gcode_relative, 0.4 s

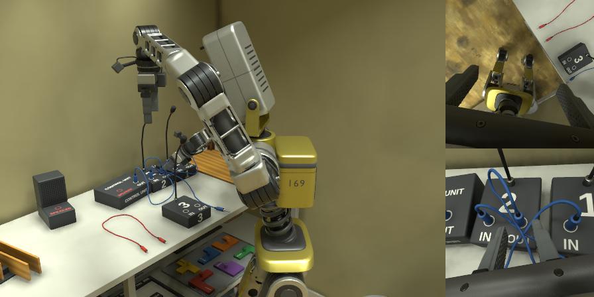R 394 -610 895, 68 -31 -67, -41 -91 1, 35. L 341 18 1322, 0 0 -100, 0 -100 0, 110. Base. Camera 121 1265 1688, 2 -93 -35, -100 -2 0

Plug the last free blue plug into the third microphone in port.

T1 G91 G1 X-38.4 Y45.0 Z26.1 A2.5 B4.6 C-10.4 S35.1
